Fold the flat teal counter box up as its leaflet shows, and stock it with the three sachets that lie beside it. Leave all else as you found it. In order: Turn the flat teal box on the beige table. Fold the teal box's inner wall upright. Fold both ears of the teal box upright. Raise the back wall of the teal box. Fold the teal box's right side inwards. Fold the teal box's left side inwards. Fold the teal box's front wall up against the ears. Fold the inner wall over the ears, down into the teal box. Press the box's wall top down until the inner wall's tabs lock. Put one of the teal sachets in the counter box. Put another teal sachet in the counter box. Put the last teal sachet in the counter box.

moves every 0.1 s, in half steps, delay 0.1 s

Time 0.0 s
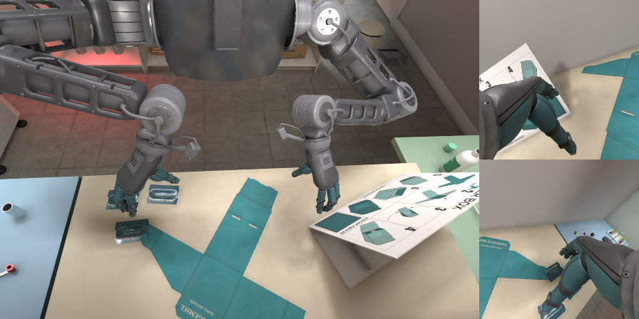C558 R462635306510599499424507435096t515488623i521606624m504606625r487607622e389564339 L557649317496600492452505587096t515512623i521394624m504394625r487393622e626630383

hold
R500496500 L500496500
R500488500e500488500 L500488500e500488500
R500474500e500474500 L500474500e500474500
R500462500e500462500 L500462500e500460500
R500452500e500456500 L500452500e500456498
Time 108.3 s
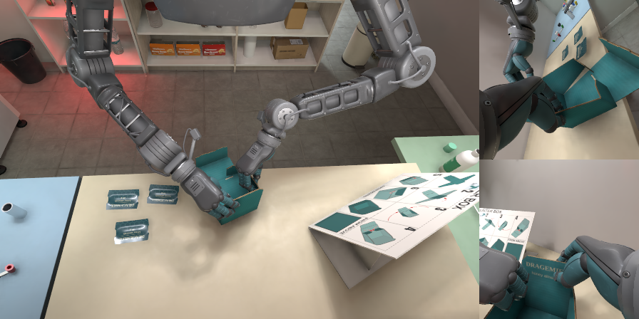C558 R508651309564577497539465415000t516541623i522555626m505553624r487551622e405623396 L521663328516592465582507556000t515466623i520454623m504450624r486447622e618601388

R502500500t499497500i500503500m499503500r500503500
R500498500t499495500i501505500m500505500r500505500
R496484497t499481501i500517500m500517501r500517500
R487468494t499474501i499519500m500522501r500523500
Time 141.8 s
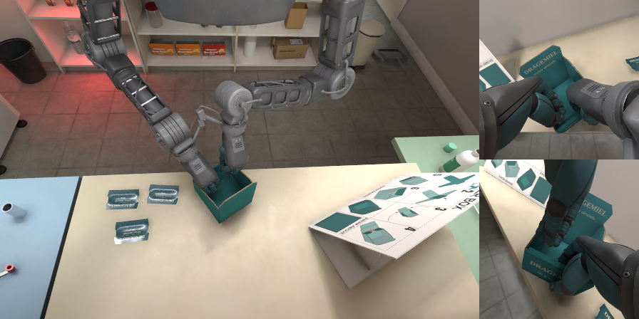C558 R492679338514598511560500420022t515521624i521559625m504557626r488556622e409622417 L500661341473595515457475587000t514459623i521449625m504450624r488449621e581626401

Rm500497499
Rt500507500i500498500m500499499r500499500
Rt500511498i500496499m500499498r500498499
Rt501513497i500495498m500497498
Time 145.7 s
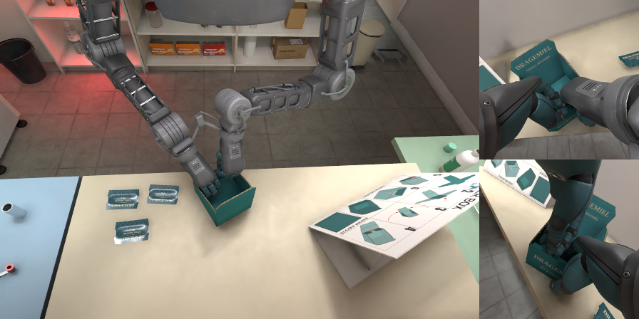C558 R491679338514598511560500420032t515523624i521570626m504570626r488571621e408622417 L498665339473595517464474589000t514459622i524455623m504453624r488449621e581626401

R496494499 Lt503474488i496510496m501505497
R496486499 Lt504473487i496512494
R498472498 Lt504476490i501511494m500504498r500498500
R498456500498502496500 Lt506474489i502512494r500497500
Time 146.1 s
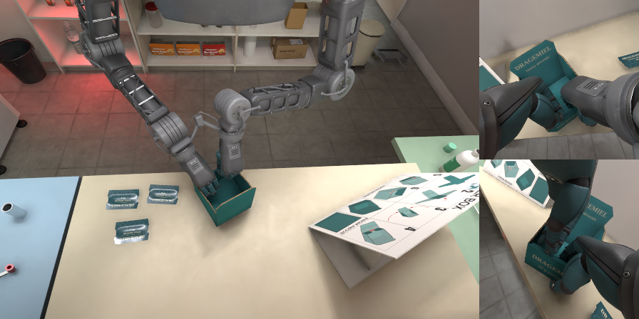C558 R490677337514598511560500420032t515523624i521570626m504570626r488571621e407621417 L497665339472595517463474589000t512459622i519453624m504452624r488452621e581626401

R496444501495506493500 Lt505474489m500505498
R496436501492512487500 Lt504473488i496507496m501505497
R496428502492514485500e499488540 Lt505472487i495511495m501506497r500503500
R487432494492512485500 Lt505471486
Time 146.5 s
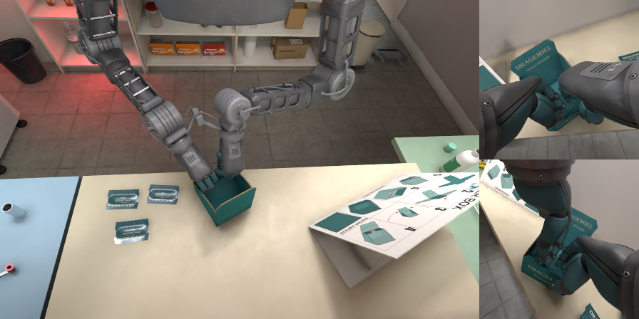C558 R490665337521598506555493417032t515523624i521570626m504570626r488571621e406619422 L498665340473595517464474589000t514458623i524456623m504452624r488450621e581626401

R468444474492508487500 Lt504476490i495510496m500505498r500503500
R450462456493502491500 Lt504481493i498510495m500503498
R439480449495498495500 Lt504485495i498505497m500502498r500497500
R443490451498496498500 Li497503498
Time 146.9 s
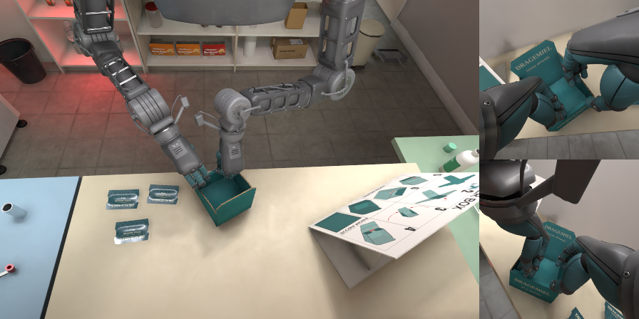C558 R483655331529596500551485415032t515523624i521570626m504570626r488571621e398616420 L498665339472595517463474589000t513458623i523456624m504452624r488453621e581626401

R457494463498496498500 Lt504481493i497505498m501503499
R475496479 Lt505480492i499508496m501504498
R489500493 Lt505479491i499509495
Lt505478491i499509496
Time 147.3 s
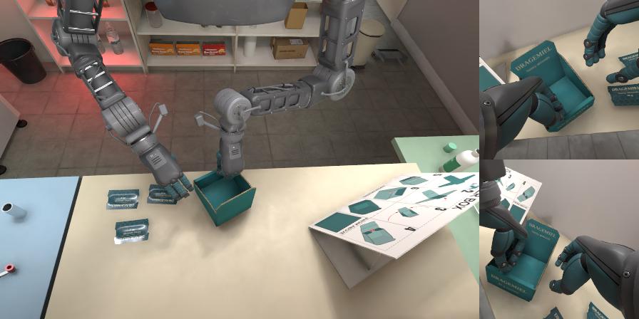C558 R475653324530596499552483416032t515523624i521570626m504570626r488571621e392614415 L498665339472595517463474589000t513458623i521453624m505451624r488450621e581626400

Lt505477490i499510495m500505497
Lt505477489
Lt504476489i499510495
Lt504476488
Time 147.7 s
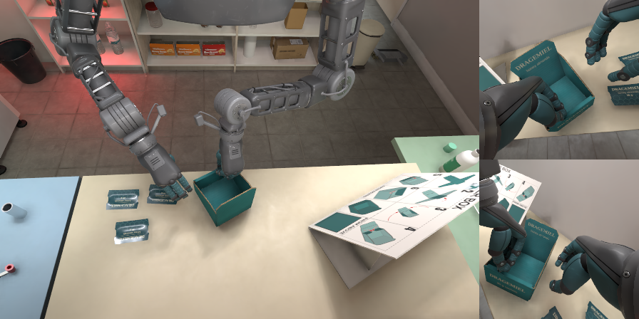C558 R475654324530596499552483416032t515523624i521570626m504570626r488571621e392614415 L497665339472595517464474589000t513458623i523455623m504452624r488450621e581626400

R502502502 Lt504476488i498508496
R502502502 Lt504475487i497506496m500505497
Lt503480490i496507497m500504498r500504500
Lt503482493i496506498m500503499
R502500502 Lt503481492m501504498
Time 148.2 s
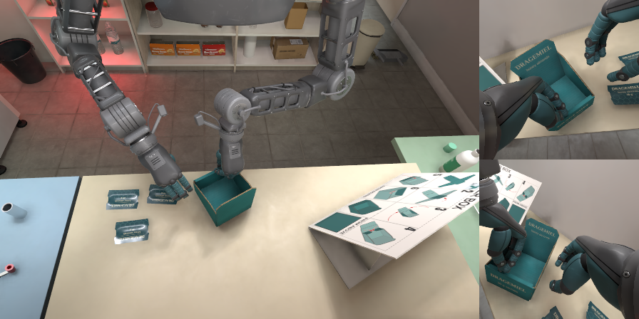C558 R475654324530596499552483416032t515523624i521570626m504570626r488571621e392614415 L498665339473595517464474589000t513458622i524456624m503452624r487453622e581626401

L509534505t504479491i496507496
L509528505t504477491i497506496m501504498r500496500
L506520503t504476490i497506496
L504510501t505476489i495510495m501506497r500501500
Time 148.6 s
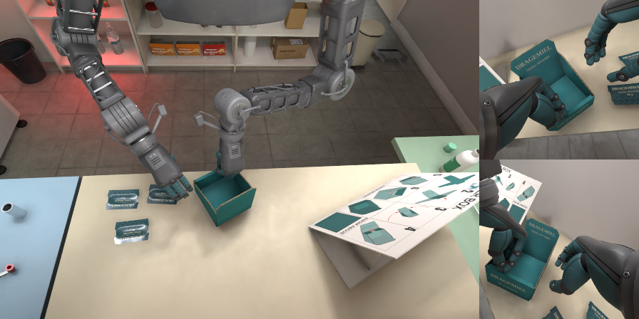C558 R475654324530596499552483416032t515523624i521570626m504570626r488571621e392614415 L498665340473595517463474589000t513455622i524455623m504451625r487450621e581626400

L504502499t505475488i496512494e503498494
L502496498i495513494
L500490498t505477489i497512494m501508496r500497500
L498490500t506477488i498513493m501509495r500496500
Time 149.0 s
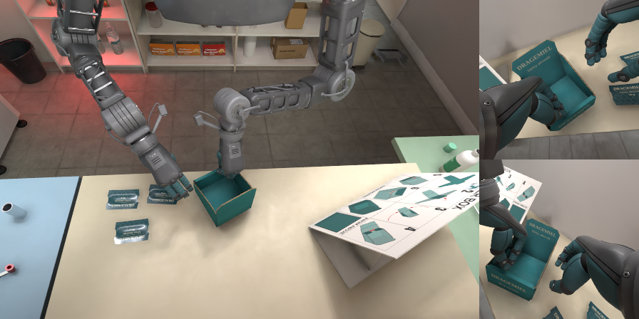C558 R475654324530596499552483416032t515523624i521570626m504570626r488571621e392614415 L498664339474595517463474589000t512452622i521454624m504449625r487451621e581626399

Lt505482492i498510495m501508496
Lt507475486i498514492m501511494
Lt506477488i498513493m501510495
Lt506476487i497513493
Lt506475485i498514492m500511494
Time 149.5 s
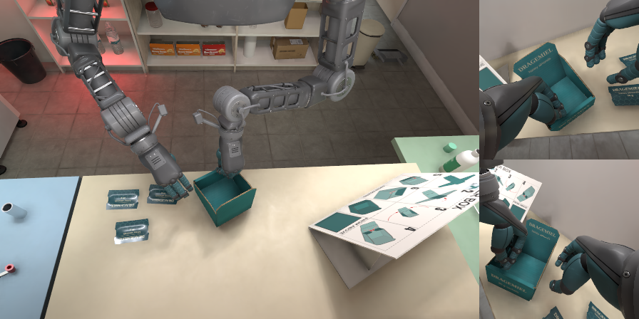C558 R475654324530596499552483416032t515523624i521570626m504570626r488571621e392614415 L498663339474595516463475589000t513451622i521454624m504448626r487449621e580626399

Lt504483490i499509495m500508495
Lt503492495i500504498m500505497
Lt502499499i500499501m501503499
R496502497t500491500i500509500m500509500r500509500 L502494500t500507502i499494503m501501501
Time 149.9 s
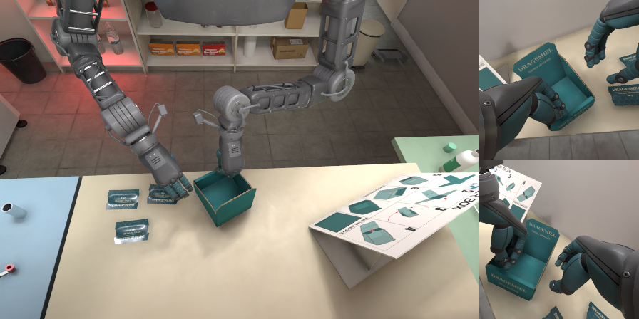C558 R475654324530596499552483416033t515523624i521571626m504571626r488571621e392614415 L498663339474595516463475589000t513451621i523453624m502449625r487449621e581626399

R487500492t500484500i500516500m500516500r500514500 L504474501t500506502
R476498483r500514500 L515462506494500501500t500505501
R464496474 L537470520480496501500i501498501
R463500479498506500500 L561486535468494500500t499504501m500500499
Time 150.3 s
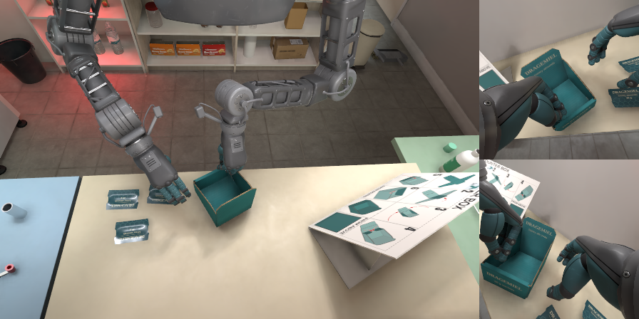C558 R470653320529596499552483416063t515508624i521586626m504586626r488587622e389612413 L503657342474596507461483591000t513453621i523453625m503449626r487449621e584625402

R473510497494518503500 L574496543462492501500t499504501i501497501e597466562
R486518514490530503500 L578498542462492501500i501497501m499500500
R490520519488536503500 L578500541462492501500
R488522520488536503500 L576500541462494501500t499505500
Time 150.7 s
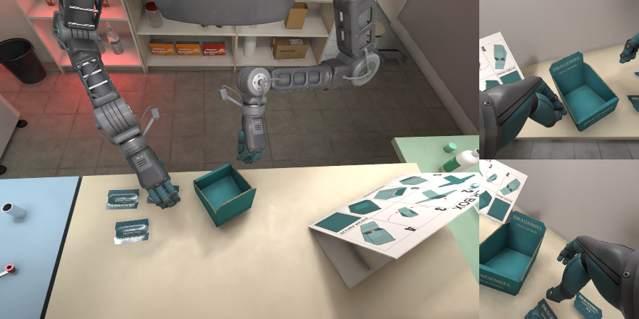C558 R466656321527596489537479409064t515507624i521586626m504586626r488587621e396613425 L517657348473595483457504590000t512453620i523453625m502449626r487449621e604617415

R486520520488536503500 L574502541462494501500i502497501
R488520520489536505500 L567500536464494501500m500499500e563442538
R490522517489536505500e609494579 L550500528472494502500t499503501
R490522515489536505500e603486566 L530500516482496500500t499499500i499501500m501501500
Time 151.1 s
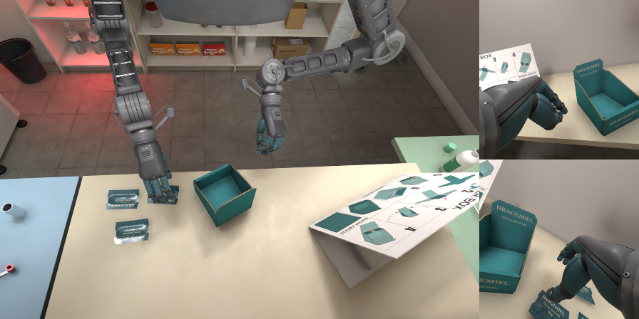C558 R463660324518595474510471405064t515507624i521586626m504586626r488587621e416614443 L531656355474587458453526584000t512457620i525450626m502448626r487449621e617605423

R490524515489536505500e602482556 L513502506t501485494i498509496m501505497
R490528515497528504500e575488533 L502502502498500500500t503474486i497516492m501509495
R489538511514512502500e503506494 Lt502478489i496512494
R483542506528502500500e441520461 Lt501489495i501505498m502507497
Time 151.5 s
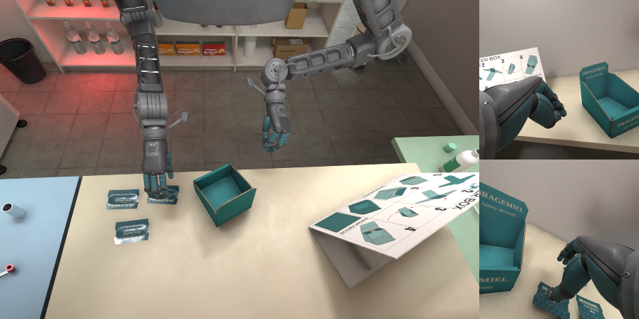C558 R460667327512596475496475403064t515507624i521586626m504586626r488587621e429612449 L532657356474586457453528584000t509451619i518456623m501447626r487449621e618604424

R480542505533496502500e419522446 Lt502497499i505499501m503505498
R487534506526496501500e431514452 Lt501505501i505495502m502503499
R494518503514498500500e462506473 L502500500t499507501i501494502
Lm501503499
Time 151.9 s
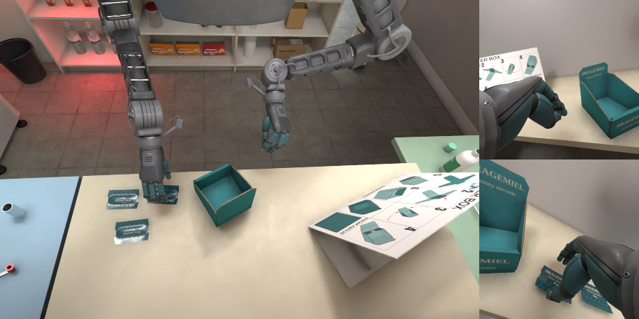C558 R458673329512599489498489401064t515507624i521586626m504586626r488587621e416615440 L532656356474586457453528584000t511454619i523452625m502448626r487449621e618604424

Lt499503501
Li499500500
hold
Li499501500
R500500498 Li499501500
Lt499501501
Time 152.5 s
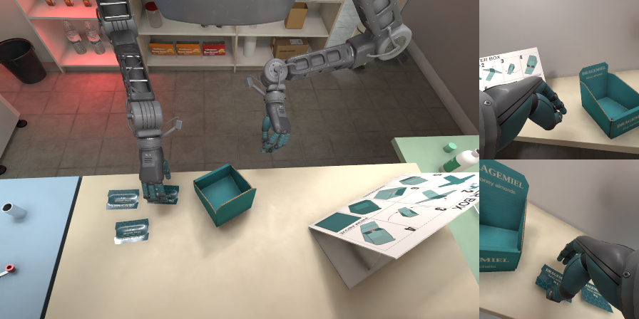C558 R458673329512599489498490401064t515507624i521586626m504586626r488587621e416615440 L532657356474586457453528584000t511456620i522450626m503449626r487449621e618604424

hold
Li499502499
hold
R500502500t500504500i500498500m500496500r500496500
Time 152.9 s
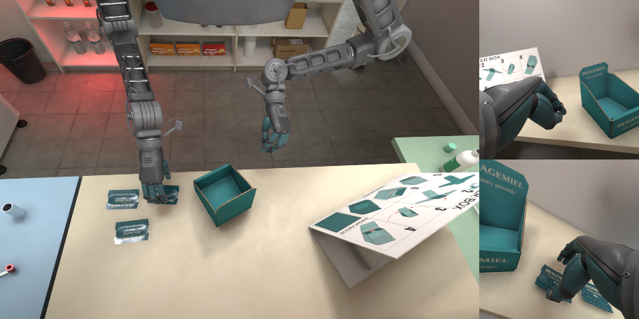C558 R458673328512599489498490401064t515507624i521586626m504586626r488587621e416615440 L532657356474586457453528584000t511456621i521451625m503449626r487449621e618604424

R496512497506500499500t500506500i500496500m500495500r500495500
R493524495514498500500m500495500r500495500
R493530493512498500500t500505500i500496500m500495500r500495500
R498530496t500504500i500496500m500495500r500495500
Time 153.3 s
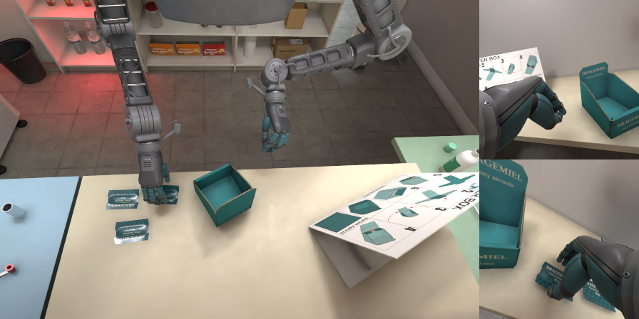C558 R457678328512599496499496400051t516514624i521581626m504579626r488580622e414617436 L532656355474586456453528584000t511456621i521451625m503449626r487449621e618604424

R500526502t499504500i500495500m500494500r500495500
R502520502t499504500i500495500m500494500r500495500
R500512500t500504500i500494500m500494500r500495500
Rt500504500i500494500m500494500r500495500
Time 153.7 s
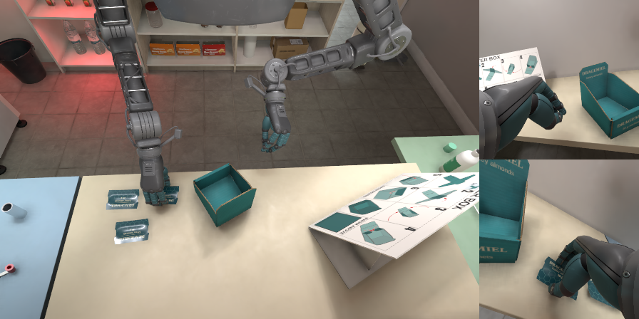C558 R457681328512599496499496400040t515518624i521574626m504572626r488574622e415617436 L532656355474586457453528584000t511456621i521451625m503449626r487449621e618604424

Rt500504500i500494500m500494500r500495500
Rt500504500i500494500m500494500r500495500
Rt500504500i500493500m500495500r500495500
Rt500504500i500493500m500495500r500495500
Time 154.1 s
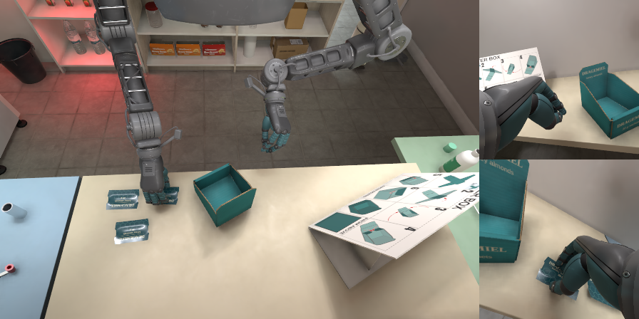C558 R457681328512599496499496400029t515522624i521567626m504566625r488568622e415617436 L532657356474586457453528584000t511456621i521451625m503449626r487449621e618604424

Rt500504500i500493500m500495500r500495500
R500502502t500505500i500493500m500495500r500495500
Rt500505500i500493500m500495500r500495500
Rt500506500i500493500m500494500r500495500
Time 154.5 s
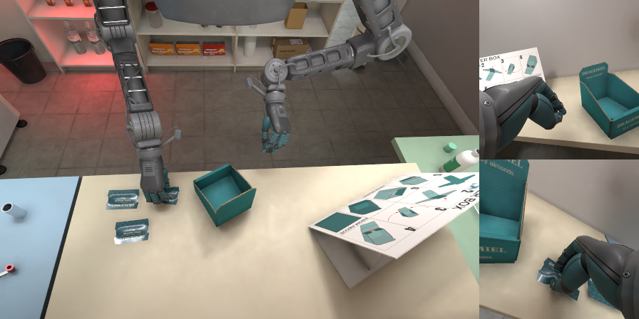C558 R457681328512599496499496400019t515526625i521559626m504561626r488562622e415617436 L532657356474586457453528584000t511456621i521451625m503449626r487449621e618604424

Rt500506500i500492499m500494500r500495500
Rt500507499i500491498m500494499r500495500
Rt499503499i500491498m500493499r500495500
Ri500495499m500493499r500495500
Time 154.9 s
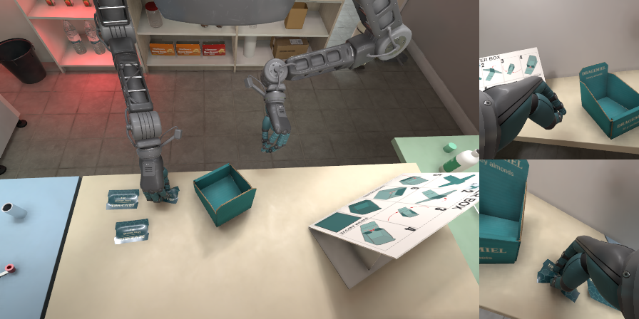C558 R457681328512599496499496400010t515528625i521552626m504554626r488554622e415617436 L532657355474586457453528584000t511456621i521451625m503449626r487449621e618604424

R500502502i500499499m500494499r500495500
Rm501494500r500495500
Rt500507499i500496499m501498499r500495500
Rt501512497i499493498m501497498
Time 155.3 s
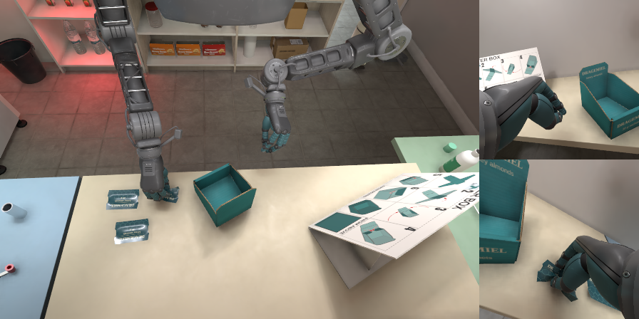C558 R457680328512599496499496400009t515528625i521552626m504551627r488549622e415617436 L532657355474586457453528584000t511456621i521451625m503449626r487449621e618604424

Rt501517496i499490497m500496497
Rm500495497
Ri499491496
Rt501515496i499491497m501494498
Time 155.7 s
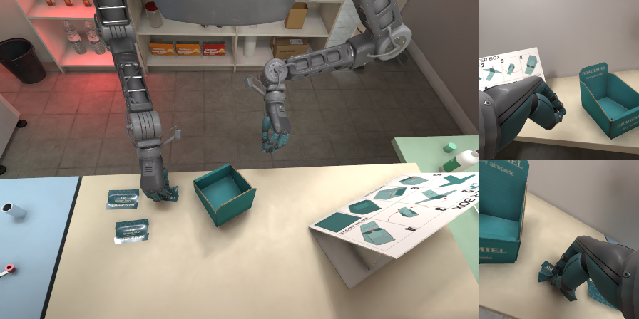C558 R457680328512599496499496400004t515531625i521549625m504551626r488547622e415617436 L532657355474586457453528584000t511456621i521451625m503449626r487449621e618604424

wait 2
R500486502496502501500m500494497
R502468504492502499500
R511450505486502500500t501515496
R518442502482502500500 Lm501502499
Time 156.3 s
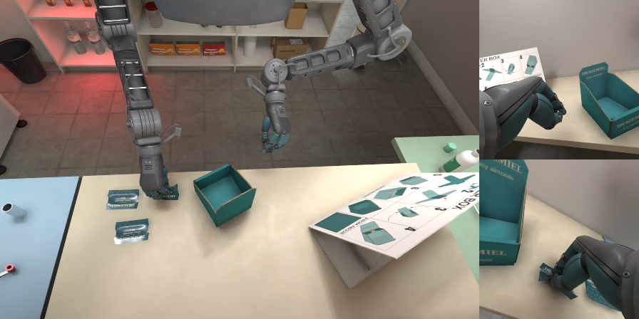C558 R458675328512599490498491400003t515532625i521549625m504550626r488547622e416616439 L532657356474586457453528584000t511456621i521451625m503449626r487449621e618604424

R522442501482502500500e509488525
R520450501484502500500i499491496e492488515
R512468500490500499500e489492505 Lm500502499
Re496498502
